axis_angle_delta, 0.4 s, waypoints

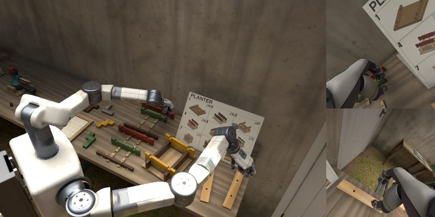R 747 -363 995, 0 1 -100, 41 -91 0, 54, tips 15 12 124, 24 81 125, 6 81 125, -10 40 66, -22 39 59. L 734 178 951, 2 0 -100, -94 -33 -2, 24, tips 15 -27 124, 24 -66 126, 6 -67 126, -10 -41 66, -21 -39 60. Base. Camera -14 -735 1994, 47 60 -64, 80 -60 2

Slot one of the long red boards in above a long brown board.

right position: 0.1 0.0 0.1; gripper: 5.4; thumb: 0.0 0.0 0.0; index: 0.0 0.0 0.0; middle: 0.0 0.0 0.0; little: 0.1 0.0 -0.1
left position: 4.5 14.5 -3.8; rotation: -0.08 0.19 0.98 4.8; gripper: 2.4; thumb: 0.0 0.0 0.0; index: 0.0 0.0 0.0; middle: 0.0 0.0 0.0; ring: 0.0 0.0 0.0; little: 0.0 0.0 0.0
base: 0.0 0.0 0.0
